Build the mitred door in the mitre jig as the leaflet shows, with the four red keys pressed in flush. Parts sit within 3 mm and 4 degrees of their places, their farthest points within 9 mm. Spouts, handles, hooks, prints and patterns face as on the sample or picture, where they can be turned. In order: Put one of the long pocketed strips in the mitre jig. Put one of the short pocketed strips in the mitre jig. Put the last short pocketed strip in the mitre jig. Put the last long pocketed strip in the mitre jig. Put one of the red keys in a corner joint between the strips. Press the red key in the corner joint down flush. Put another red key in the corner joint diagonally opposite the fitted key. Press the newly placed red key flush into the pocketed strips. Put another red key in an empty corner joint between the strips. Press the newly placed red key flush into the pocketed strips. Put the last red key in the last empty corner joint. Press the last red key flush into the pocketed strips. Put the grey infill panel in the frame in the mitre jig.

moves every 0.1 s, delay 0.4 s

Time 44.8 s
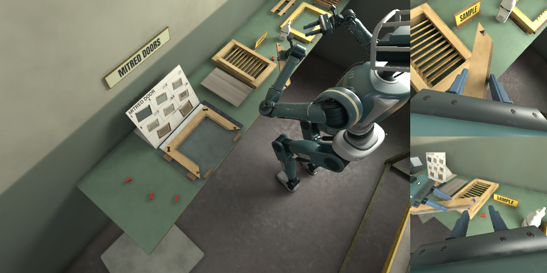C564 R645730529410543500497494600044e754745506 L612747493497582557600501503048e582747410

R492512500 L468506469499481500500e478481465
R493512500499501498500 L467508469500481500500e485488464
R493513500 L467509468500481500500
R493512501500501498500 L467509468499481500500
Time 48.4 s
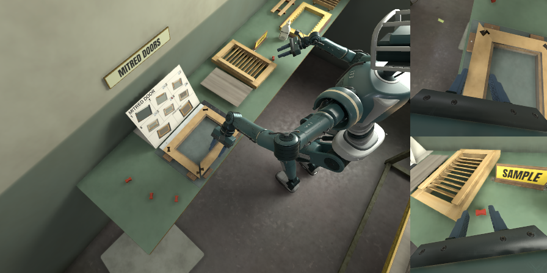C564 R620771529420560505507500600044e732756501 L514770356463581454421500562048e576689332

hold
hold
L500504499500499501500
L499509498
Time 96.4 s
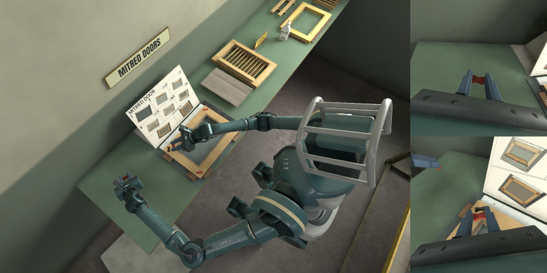C564 R461771367422562491488499599027e576748391 L406767325452556567582501557027e493729246

R509495514 L534496530500517500500
R511493517500499500500 L537496533500519500500
R512493519500499500500 L538496533500519500500
R513492520 L539496533500519500500
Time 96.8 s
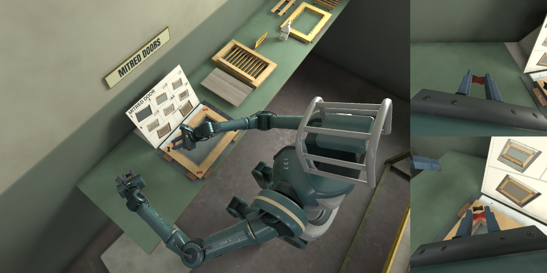C564 R463770370422562490487499599027e578748393 L412766331460556572588502548027e494730247

R513491521499499500500 L538496532500519500500
R513492521500498500500 L538496531500519500500
R513492522500498500500 L538497530500519500500
R513492521 L538498528500518500500
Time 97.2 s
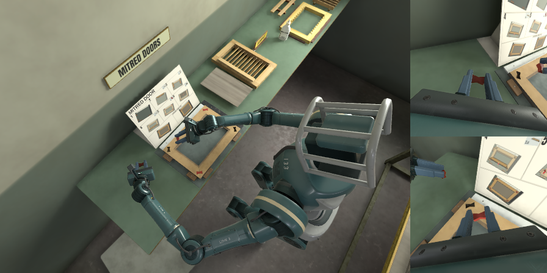C564 R468767378422561489486499599027e582748400 L428765345481557580598502522027e493732251

R514492522500499500500 L538499526500518500500
R514493521500498500500 L537499525500519500500
R514494521500498500500 L537500524500519499500
R514494521500498500500 L537500523500518499500
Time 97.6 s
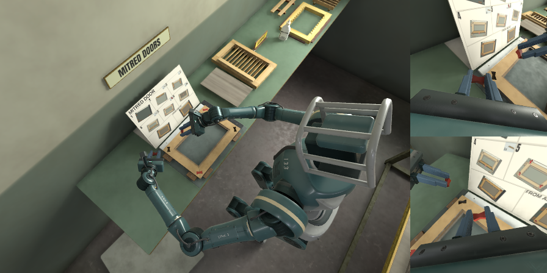C564 R474763387422561487484500599027e588748407 L444764358503557582600502495027e492734258

R515494521500498500500 L538500523500519500500
R515495522500497500500 L538500523500519500500
R515496522499497500500 L537500522500519500500
R515496522499497500500 L537500521500518500500
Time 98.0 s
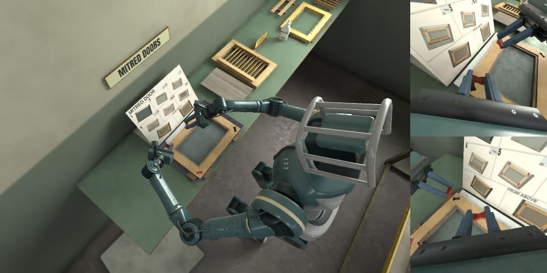C564 R480760395422561485481500598027e594747413 L460764369526557578595501468027e491736267

R515496521500497500500 L537500521500518500500
R515496521 L538501521500519500500
R515497521500498500500 L539501520500519500500
R516497520500497500500 L543503517499518500500
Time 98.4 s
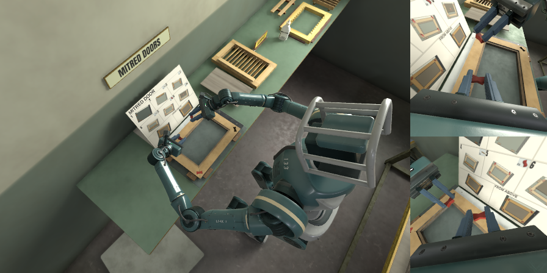C564 R486759405423561482477500597027e600745419 L475764378546557568582501443027e492736279

R516497521500496500500 L545504515500518500500
R515497521500497500500 L547505512500518500500
R515497521500497500500 L550506510500519500500
R515497520500497500500e511499504 L553508509500519500500
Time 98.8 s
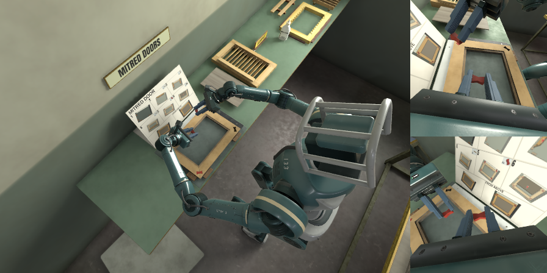C564 R493757414423561479474500597027e607744423 L493765387563557553564500423027e494735293

R513498518500498500500 L553508509500518500500
R511498515500498500500 L551508508500518500500
R509498513500498500500 L548507507500517500500
R507498510 L538506505500513500500
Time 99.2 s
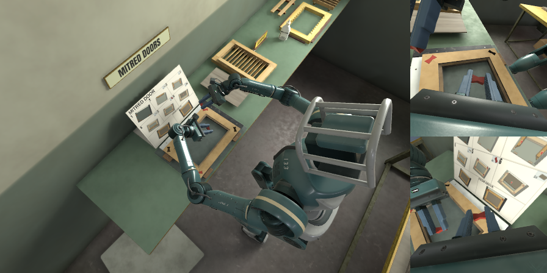C564 R500756422424561476469500595027e612742426 L514767392575557534541501409027e499736304

R505499507 L526504503500509500500
L513502502500505500500
R501500501
R500500500
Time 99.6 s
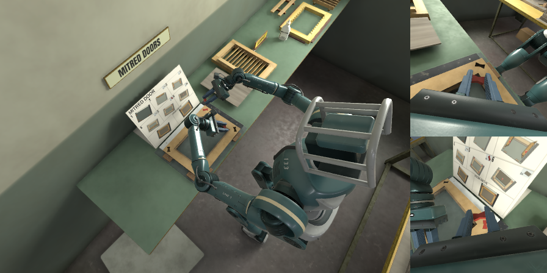C564 R504755428425561474467500594027e615741427 L533771395581557515518500402027e506737314

R500500500500499500500
hold
hold
L511502501
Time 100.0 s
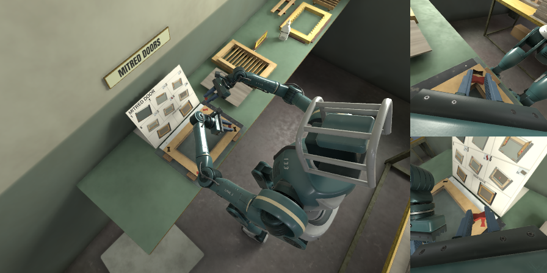C564 R504755429425561474467500594027e616741427 L537771396582557511514500401027e508737317

L520504502
L519506501
L512507501
L506508501
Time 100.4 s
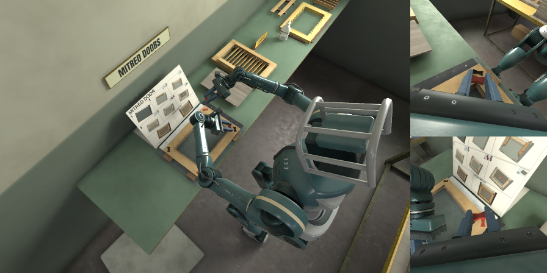C564 R504755429425561473466500594027e615741427 L538771396582557512514500401027e508738316

L503508501
L500505500
hold
hold
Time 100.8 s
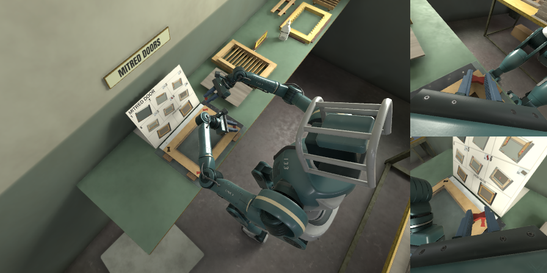C564 R504755429425561473466500594027e615741427 L544774396582557511514500401027e510740316

L500500500499500500500
hold
hold
L500500500500500500510
L500500500500500500509
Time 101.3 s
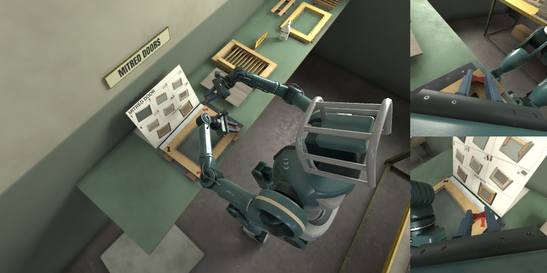C564 R504755429425561473466500594027e615741427 L544776396582557511514500401027e510740317

hold
hold
L500499500
L499494500
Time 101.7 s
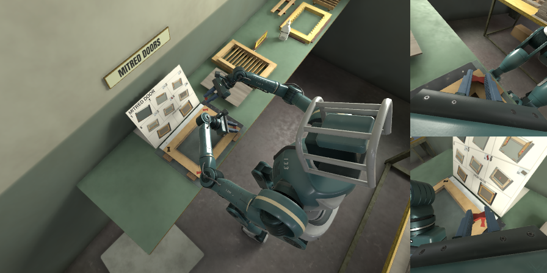C564 R504755429425561473466500594027e615741427 L544776396582557511514499401033e510740317

L497489500
L498491500
hold
hold
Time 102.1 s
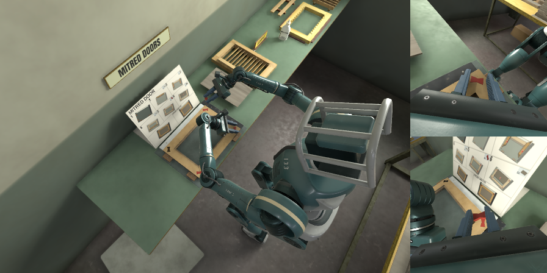C564 R504755429425561473466500594027e615741427 L544775396582557511514499401036e510740317

L500500500500500500464
hold
hold
hold
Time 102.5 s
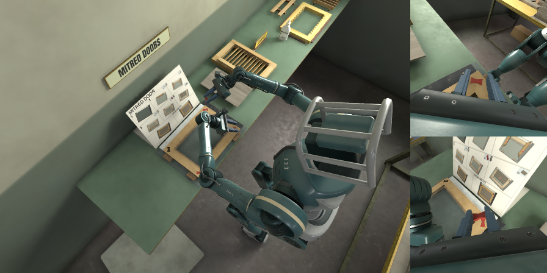C564 R504755429425561473466500594027e615741427 L543772396582557511514499401036e509739317

hold
hold
L500501500
L500506500
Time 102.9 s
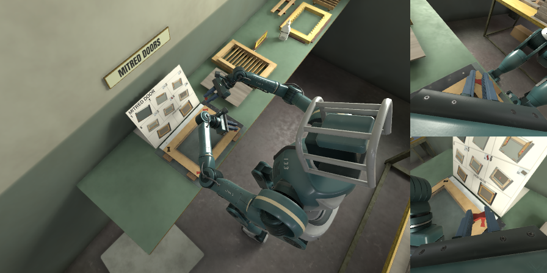C564 R504755429425561473466500594027e615741427 L543772396582557511514499401007e509739317

L500511500
L500513500
L500511500
L500511500
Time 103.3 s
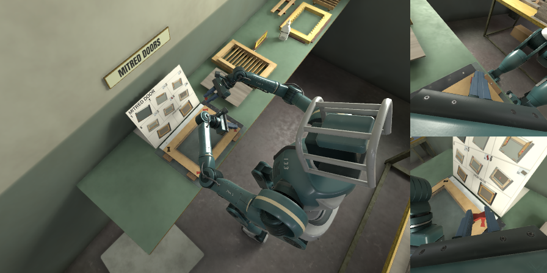C564 R504755429425561473466500594027e615741427 L543773396582557511514499401000e510739317

L500514499
L499515499
hold
hold
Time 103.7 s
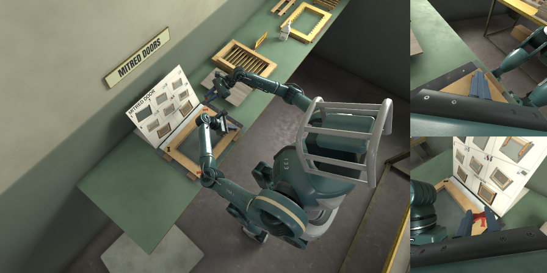C564 R504754429425561473466500594027e615741427 L544776397582556511513500401000e511740317

hold
L499507497
L498499497
L496490497
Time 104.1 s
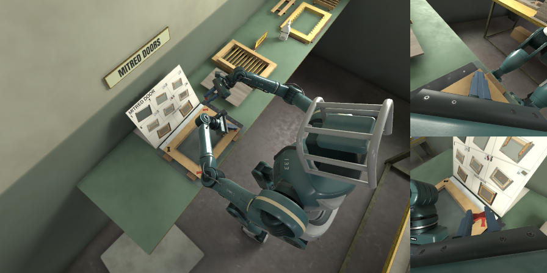C564 R505755429425561473466500594027e616741427 L544776397583554512514501401000e511740318

L493481498
L492480499500500501500
L493485499
L496492499
hold
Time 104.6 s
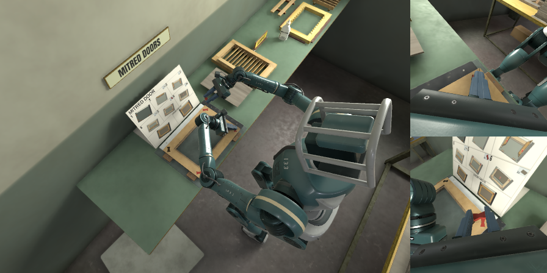C564 R504755429425561473466500594027e615741427 L542773396582556511514500401000e509739316

hold
hold
R491500491500497500500 L502493493500499500500
R481500481500493500500 L505485484
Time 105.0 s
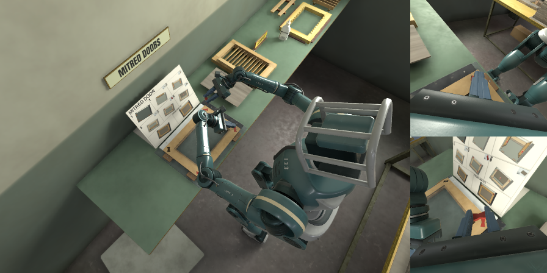C564 R504755429425561473466500594027e615741427 L540768396582557511514500401000e507737316

R471500470500491500500 L507477474500498500500
R466502463500493500500 L510471469500498500500
R465503459500498500500 L511468466500497500500
R467505458501503500500 L512468465
R469506458500509500500 L512468464500498500500
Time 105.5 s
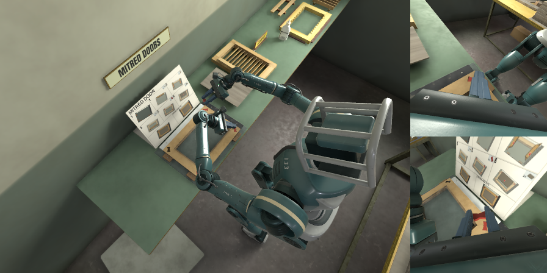C564 R499755424427561468460500592027e608741425 L541764392581557512515500401000e503738309

R470507457500513500500 L512467464500498499500
R471508457500516500500e476510475 L511467464
R471509456500516500500 L511468464500501500500
R473512456500514500500 L511468463500504500500
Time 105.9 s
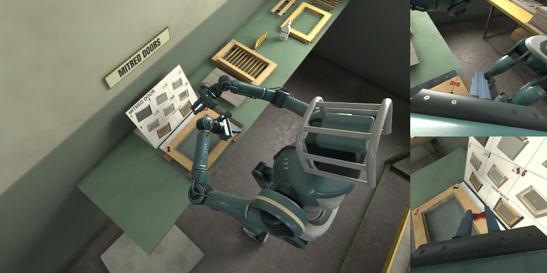C564 R485756407428561468459500591027e595741419 L546751377580558515519500402000e496737296

R475515458500512500500 L510468463500506500500
R478519459500508500500 L509470465500507500500
R481521461 L509473467499507500500
R486520469 L507479473499506500500
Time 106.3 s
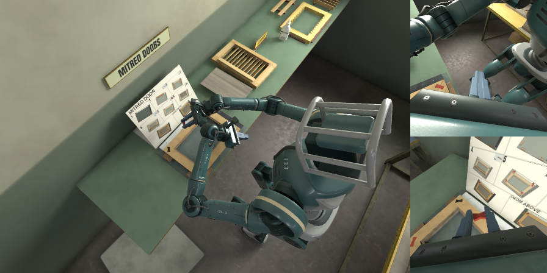C564 R472760388423561484480500598027e585744407 L551737362580558516520500402000e492734286

R491515479500499500500 L505485481500505500500
R496508490 L502492491500503499500
R499503497
L500500500500501500500
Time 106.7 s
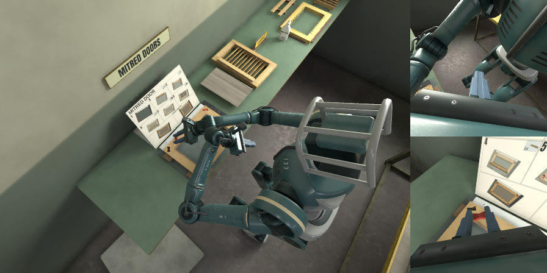C564 R463768371422562491489500599027e577746394 L555724348581558509511500401000e489730282

hold
R499500500
R490503499
R482505498
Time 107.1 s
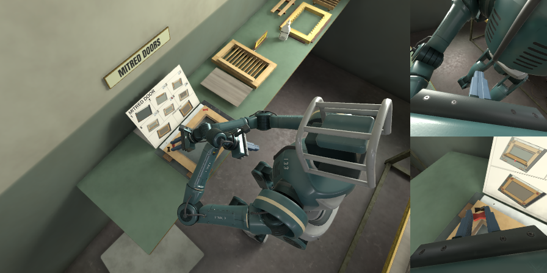C564 R461771367422562490488500599027e576747392 L556721344582557506507500400000e489729282

R483506498e487486492
R489507500e491489497
R495508501e496495498 Le499497498
R498508500
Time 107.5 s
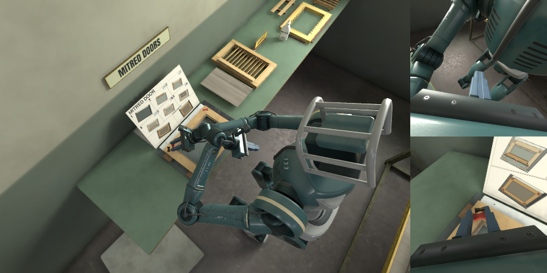C564 R459772367422562490488500599027e573744389 L556721344582558506507500400000e489729282

hold
R500502500
hold
hold
